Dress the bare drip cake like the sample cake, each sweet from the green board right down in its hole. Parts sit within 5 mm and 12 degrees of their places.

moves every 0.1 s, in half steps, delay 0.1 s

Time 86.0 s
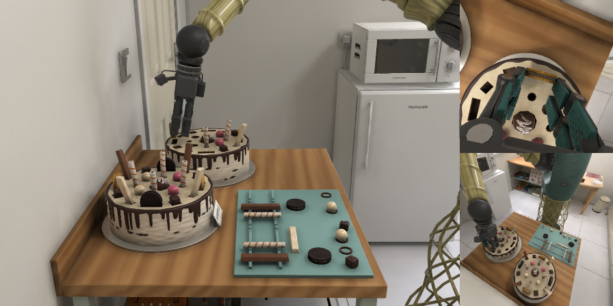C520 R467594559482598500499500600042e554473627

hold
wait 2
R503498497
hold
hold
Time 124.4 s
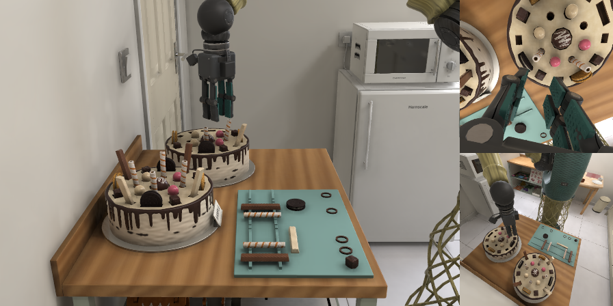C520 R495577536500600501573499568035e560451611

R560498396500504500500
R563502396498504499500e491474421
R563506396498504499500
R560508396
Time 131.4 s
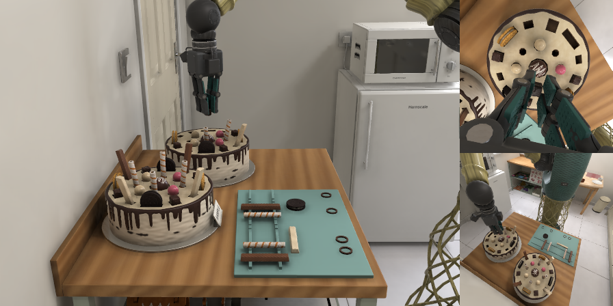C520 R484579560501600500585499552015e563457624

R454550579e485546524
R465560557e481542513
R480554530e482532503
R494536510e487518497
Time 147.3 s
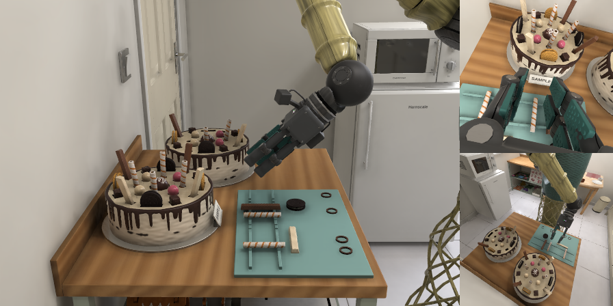C520 R517586472427568508513502599035e539465557

R547546406502490507500e497542384
R539554418503490508500e500548389
R530558434503492508500
R517548459500494506500
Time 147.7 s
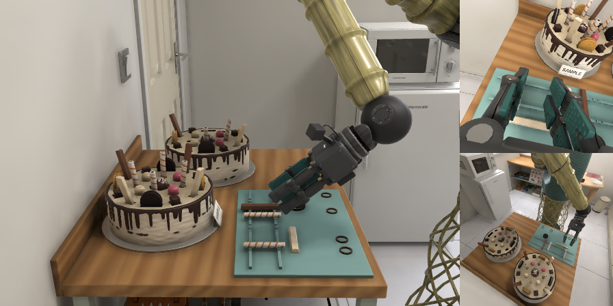C520 R526597453423563505506500600035e538474531

R503534484500496503500
R497518497
hold
hold
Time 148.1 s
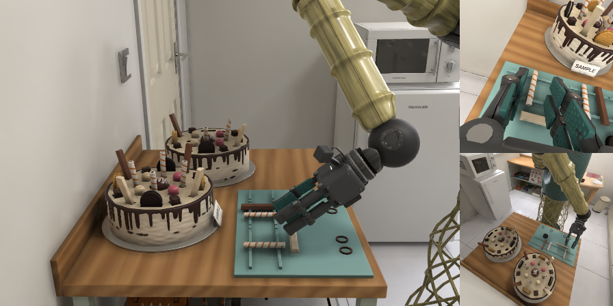C520 R527603449421561504504500600035e538480522

hold
R494518500500500500482
R489536501
R487544500
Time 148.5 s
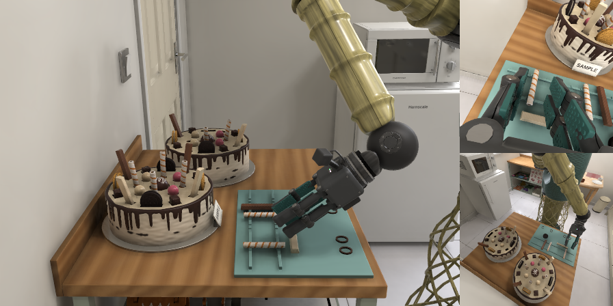C520 R526606449421562503504500600032e538481522

R487540500
R492528501
R497514500498500499492
R498504499
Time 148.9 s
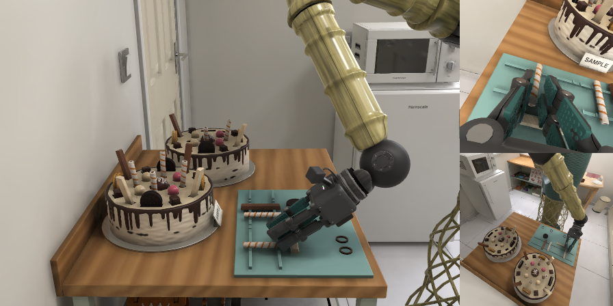C520 R524613449421562504504500600014e536487519

R500502500500500500497
hold
R500500500
R500488500
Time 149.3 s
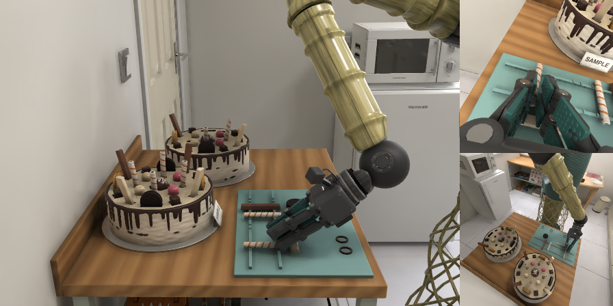C520 R524614449421562503504500600011e536488519

R499468502497500500500e500482521
R499436504490504497500
R497412510484508494500
R489394522477512493500
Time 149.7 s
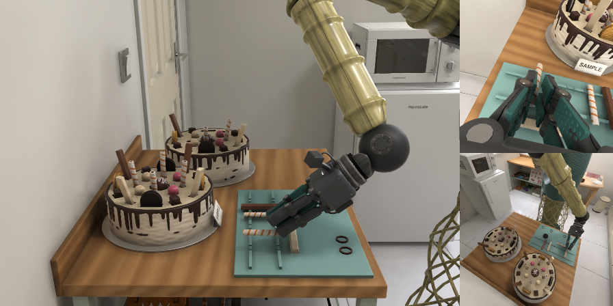C520 R524604450422563502506505600010e536483524

R484390534471516491500e501440619
R478394547466518487500e498454643
R471404562463522484500e501468659
R465418575459524483500e506484671
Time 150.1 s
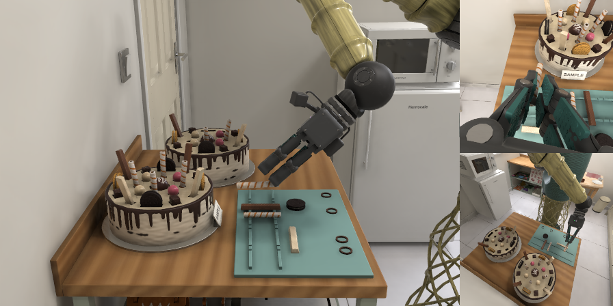C520 R520581458428569496519526595010e537470549

R462434584459526483500e515494673
R459448591460528482500e534476653
R458460595460528479500e553458638
R456468597460530479500e551486644
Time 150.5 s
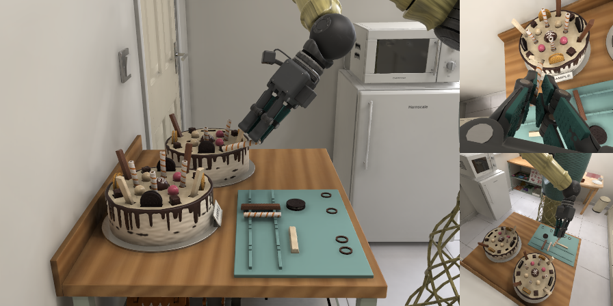C520 R511568477436576488542548577010e541466585

R455478598461530477500e540530653
R452490601463530476500
R451498603463532476500
R455504601464532474500
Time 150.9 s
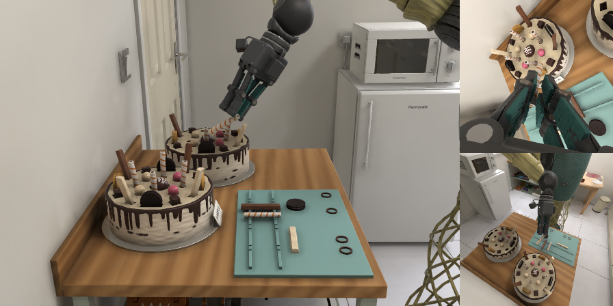C520 R501564499446581478566557548010e550469617

R455506598467532474500
R454510600467532474500e552572605
R452516601468532473500e553574598
R455522601469532471500
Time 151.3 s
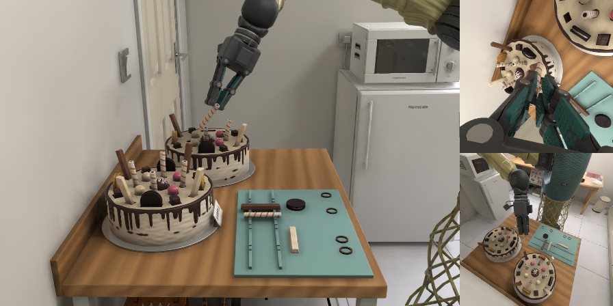C520 R491566521456584468585550515010e561484643

R455524598471532470500
R456528594472532468500
R456530594472532468500
R458536595473534467500
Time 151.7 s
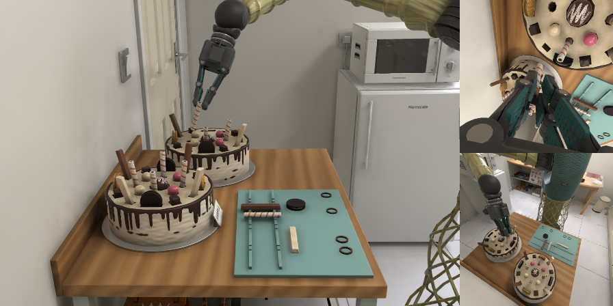C520 R482572542467585459594528484010e571498658

R460538592475534465500
R466538576477532465500
R473534559480530467500
R484528537487520478500
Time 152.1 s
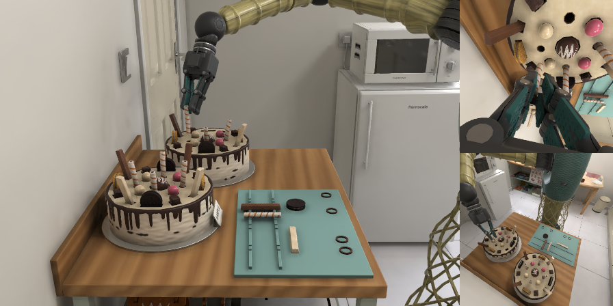C520 R473580561478583449591498458010e577507665

R493518518493510486500
R499508504
R501500498500502500500
hold
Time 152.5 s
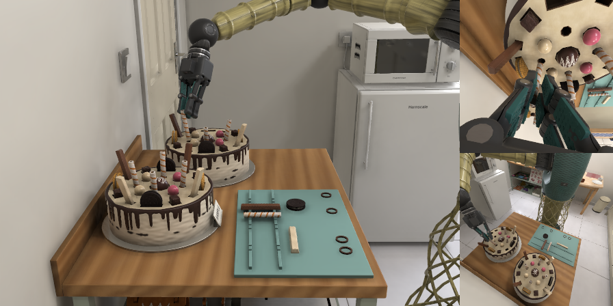C520 R472584565482583446587487451010e577509665

hold
hold
hold
R500500497
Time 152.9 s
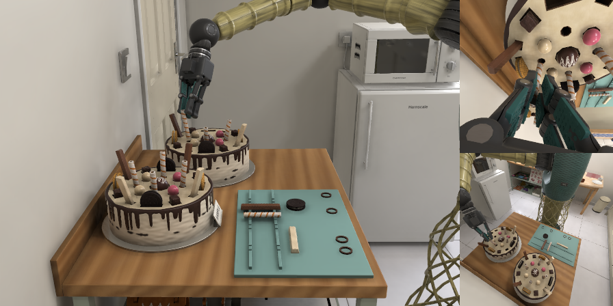C520 R472584565481582447586488451010e577509665

R501500496
hold
hold
hold
R503504500501500498500
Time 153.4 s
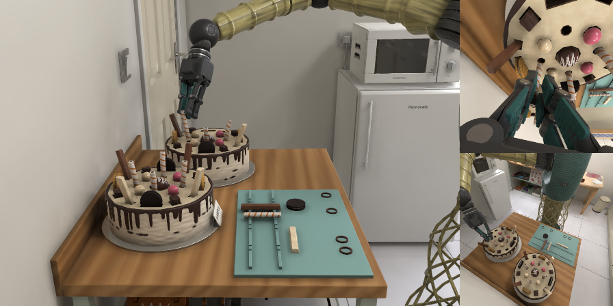C520 R472584565481582447586488451010e577509665

R503510500503500497500
R504514498
R504518498
R504520501
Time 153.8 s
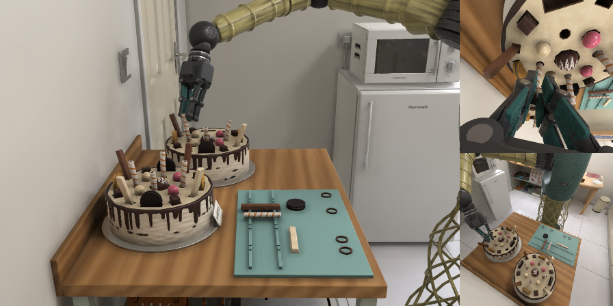C520 R472587565483583448586487451011e576509665

R503522500
R504520498
R504514498
R503506500
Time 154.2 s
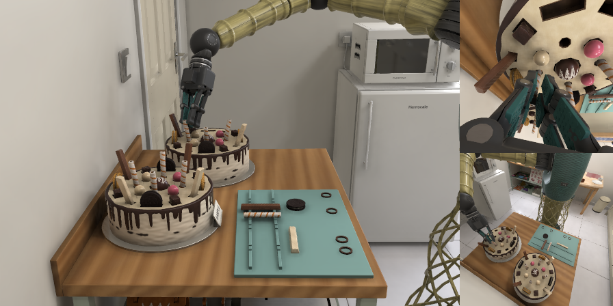C520 R473591565483583448586487451010e576510665

R501502498
hold
hold
hold
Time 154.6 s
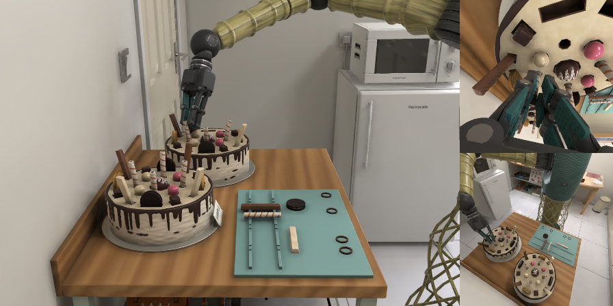C520 R473592565482583447586487451011e576511665

hold
hold
hold
hold
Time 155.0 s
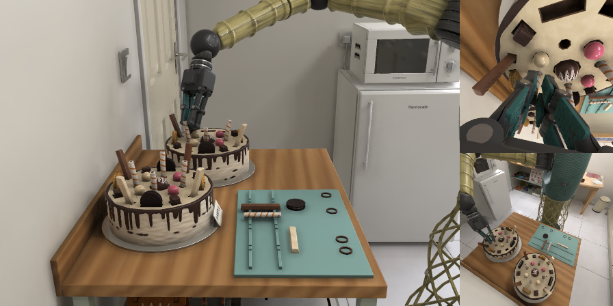C520 R473592565482583447586487451010e576511665

hold
hold
R503500500500500500507
hold
hold
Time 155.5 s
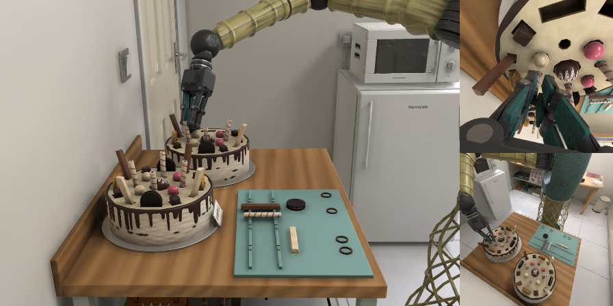C520 R473592565482583447586487451014e576511665

R500498497
R500496497
R498486499
R498472499
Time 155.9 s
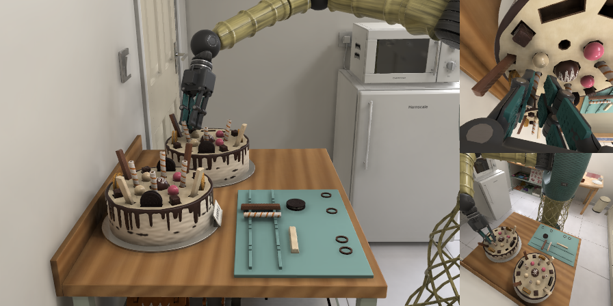C520 R473592565483583447586487451018e576511665

R503452487496496502500
R513438469493490502517
R531442442490486505500
R550458417488486505500
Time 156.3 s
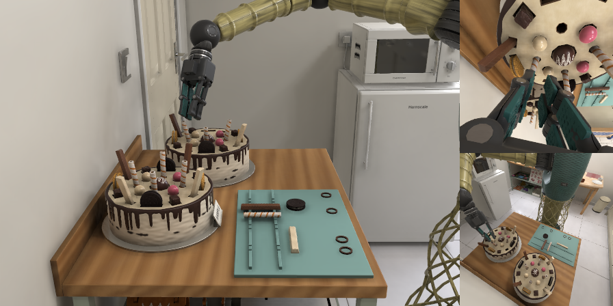C520 R474583562483582444588487454021e577509665

R561474405486486507500
R565488403486486507500
R566500401488486505500
R566506401488488505500
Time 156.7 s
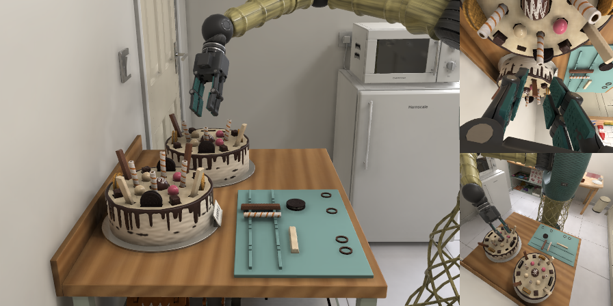C520 R486576543486575436593487465035e576508664

R568510403488488505500
R568514403488488505500
R568518403488490508500
R566524401488490508500
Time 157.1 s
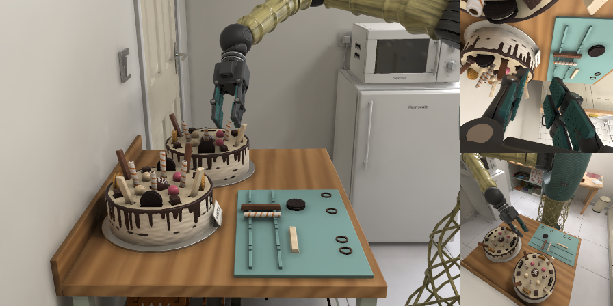C520 R500578522489569429596489474035e571507660

R565528403488490505500
R565532406488490505500
R565538406488490508500
R561540407488490508500
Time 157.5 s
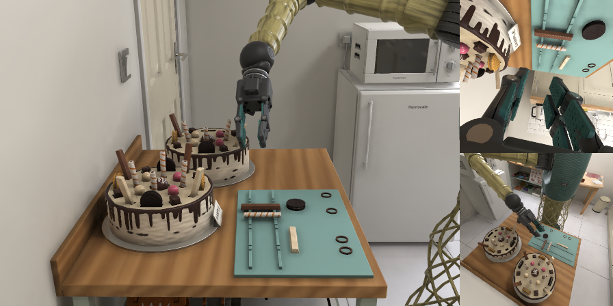C520 R514584501491562422598492482035e561506651

R548536425490492505500
R534530448493494505500
R527526460495496503500
R527524462495496503500
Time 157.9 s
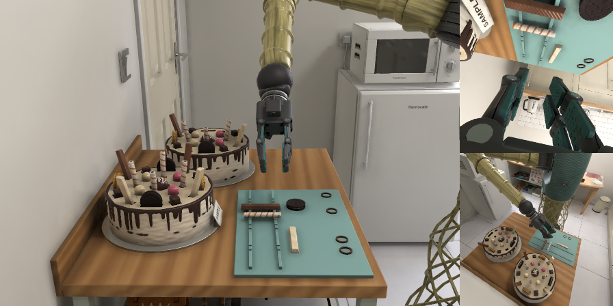C520 R524591485493556418599496489035e550498635

R525532458495496503500e460430390
R526548448493496505500e455468390
R525556453493496505500e455496396
R513546469496496505500e468500420
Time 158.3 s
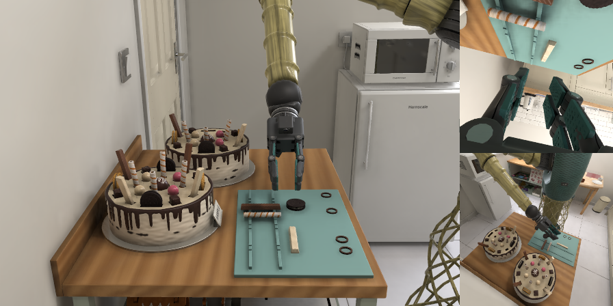C520 R530599476494552415600498492035e541486612

R506528484
R505512494
hold
hold
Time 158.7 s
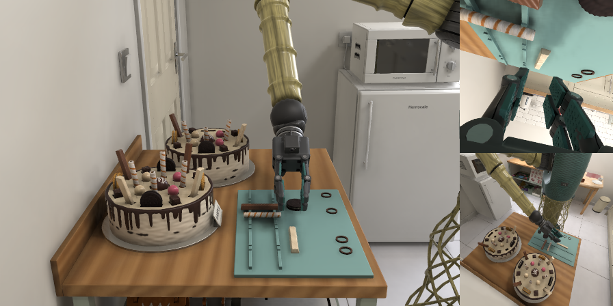C520 R532606471495550414600500494035e536486601

R500500500
R500506497500500500489
R499522492
R497538485
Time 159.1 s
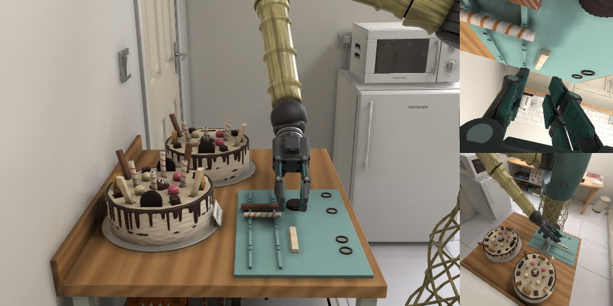C520 R532607471495550414600500494025e536486600

R497544482
R500538484
R502524491
R501508496500500500489
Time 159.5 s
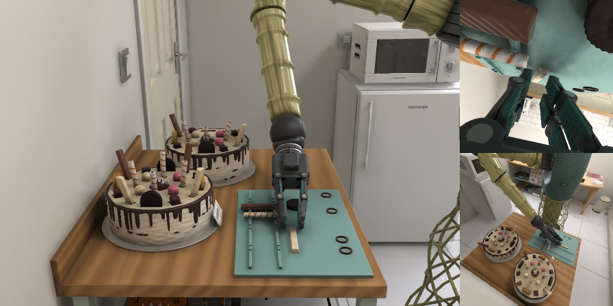C520 R532615468495550414600499494024e532492593

R500502497
hold
hold
R501496498
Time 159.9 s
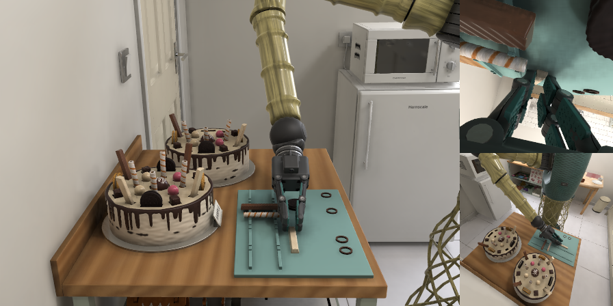C520 R532616467495550414600499494015e531493592

R501484498500498503496
R499464502503494508500
R495440506509488521500
R490422512514480533500
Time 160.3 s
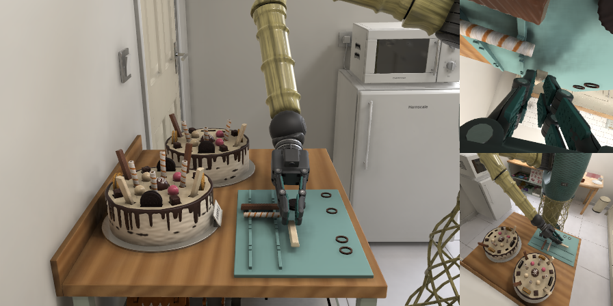C520 R531611468495551414600504497015e533489593

R482418521520474541500e548390499
R475426529522470545500e549406513
R471438533522468545500e544436532
R469450534520468541500e542438515
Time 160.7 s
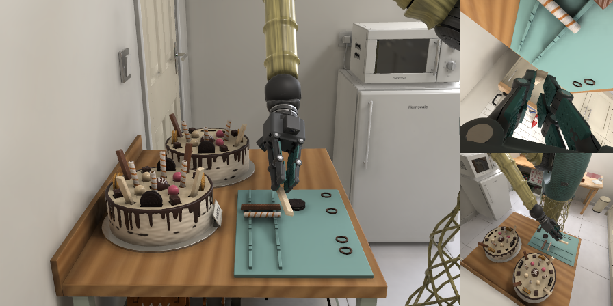C520 R527594473494561421592533519015e542467593

R467460535518470537500e544416470
R469464534520470535500e548404441
R466466537521466537500e555400418
R461468546524460539500e560404406
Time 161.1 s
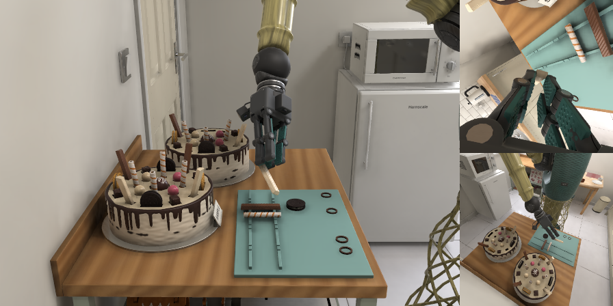C520 R520585481493570429572553545015e551451590

R456470552526456541500e558418410
R453472552526454541500e551436422
R453478555526452538500e542452433
R452482556524452536500e533466444
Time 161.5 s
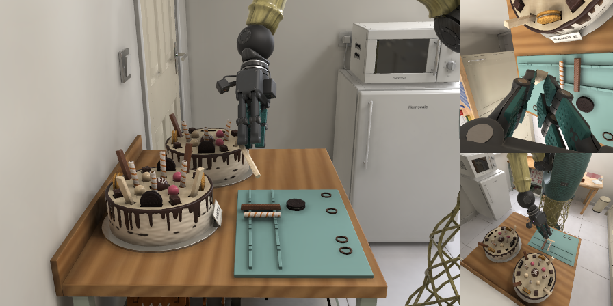C520 R510579492493580440535559573015e563434573

R452486556525452535500e525476453
R452488556525450532500e517482459
R451488558525448529500
R449492559525448529500
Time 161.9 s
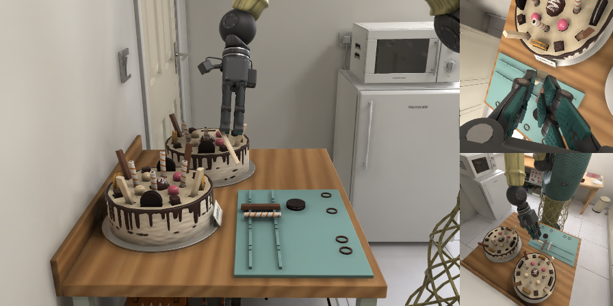C520 R500576505492587452490547588015e569428563

R449496559526446528500
R449498559526446525500
R449500559526446522500
R448502561524446521500
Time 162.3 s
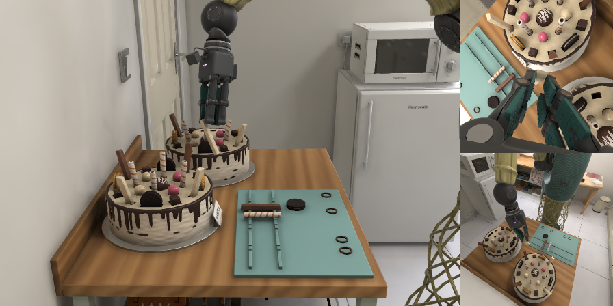C520 R489575518491593466447525581015e569428560

R451506560524446518500e484516491
R452510562524448515500
R457512556519460511500
R462514547512474508500
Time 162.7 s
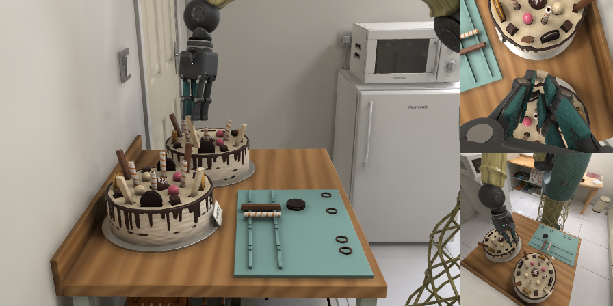C520 R478576531490597478418504556015e565431559

R473516538507486504500
R484516528
R493512515
R499504504
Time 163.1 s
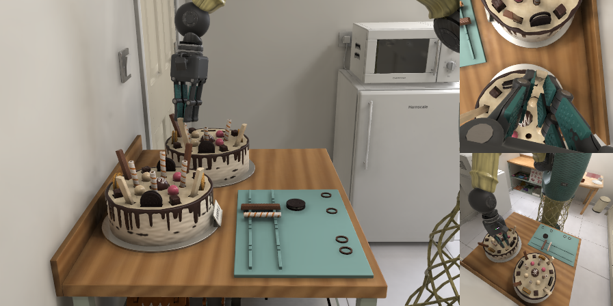C520 R472580539490598482413500549015e561435562

hold
hold
R503506500501500498500
R503512500
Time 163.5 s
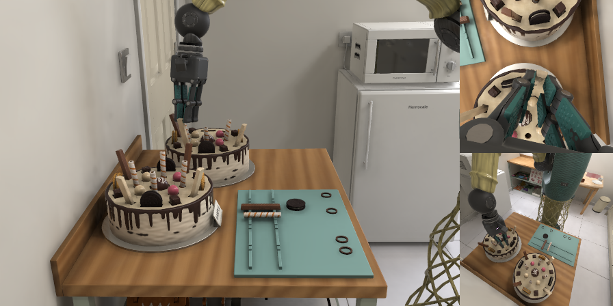C520 R472580539490598482413500549015e561436562

R503516503501500498500
R505516504
R503518505
R503520505
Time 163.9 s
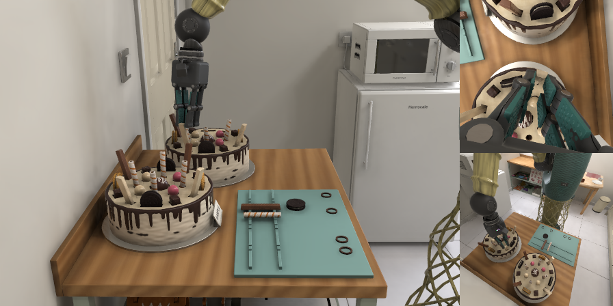C520 R473583540491598483413501549015e559437562

R505522507501500498505
R503516503
hold
hold
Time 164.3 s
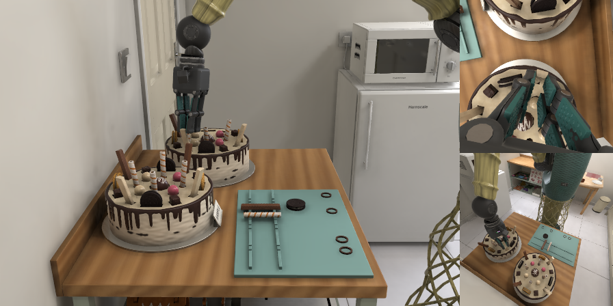C520 R474588541492598483413501549015e557439563

R500498500
hold
hold
hold
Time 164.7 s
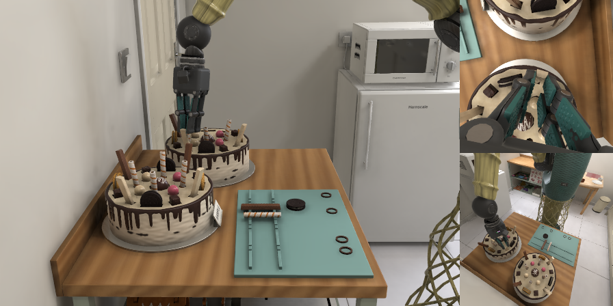C520 R474587541491598483413501549015e557439563

hold
R501498498500500500510
R501500498500500500506
hold
hold
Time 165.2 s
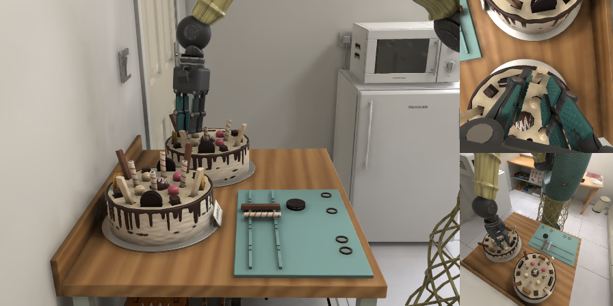C520 R474587541491598483413501549023e557439563

R500492497
R497480495
R499474492500506503500
R506474487502512507500
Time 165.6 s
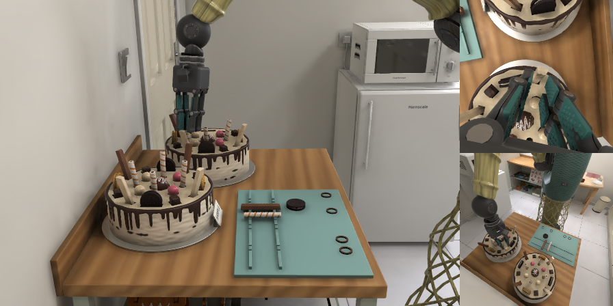C520 R473586541491598483413501549021e558439563

R523478473502522513500
R546480453500534518500
R568484440498540524514
R580490432496542526500
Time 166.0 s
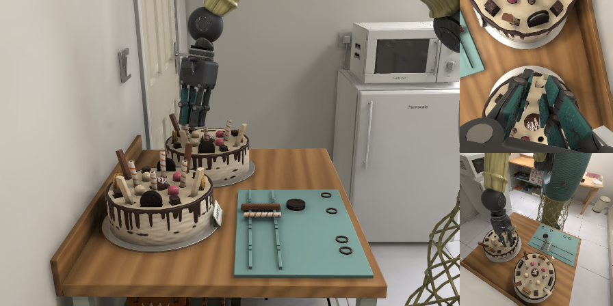C520 R478581535480597486422493563021e566431554

R587498430495542525500
R587506430492540525500
R587512430491538526500
R587514430488536526500e530494447
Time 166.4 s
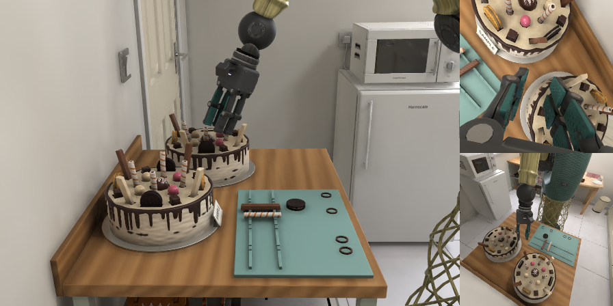C520 R496580519458590492448483584035e579423536

R587522430486534525500e510506458
R583530431485534527500
R577540432482532527500
R574550432480530530500
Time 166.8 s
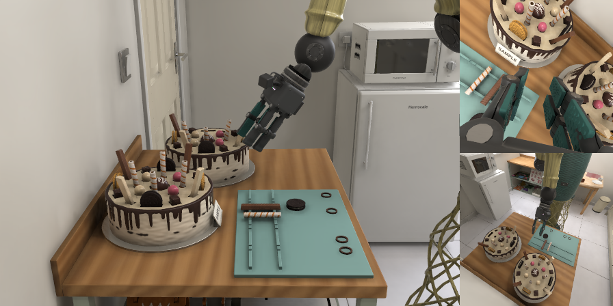C520 R515584504439579498476484596035e583424524

R561562441479528527500
R542572454481524526500
R522568469486516520500e438592444
R507550485492508509500e437568493
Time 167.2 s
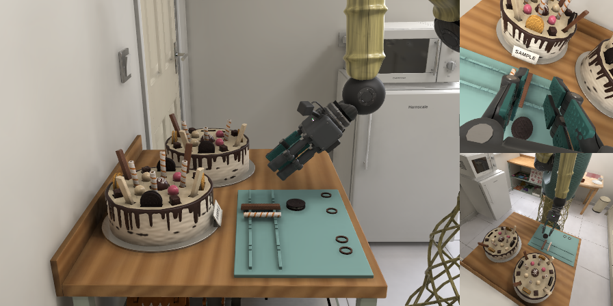C520 R528597492424565502500496600035e572440508

R498526499e449540522
R497510503e474516518
hold
hold
